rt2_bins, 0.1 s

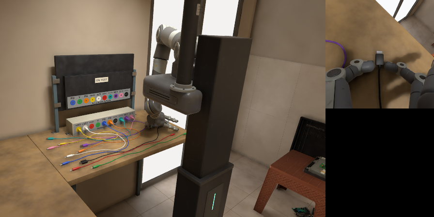R 502 -259 10, 41 -55 -73, -68 -71 15, 21, tips 0 -24 158, 30 125 157, 0 21 160, -30 125 157. Base. Camera -623 775 675, 69 -65 -33, -66 -74 8

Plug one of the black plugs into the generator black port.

0 128 128 128 128 128 129 232 128 128 128 128 128 128 128 127 128 128 128 128 128 128 128
